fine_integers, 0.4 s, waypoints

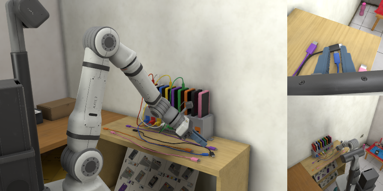R 543 -42 56, 60 -48 -64, -63 -78 -1, 19. Camera -184 -921 532, 45 86 -24, 88 -47 -4
54308,-4226,5619,24620,-8798,11600,1889

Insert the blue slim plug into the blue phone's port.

54213,-4043,1343,25003,-8143,11788,1889
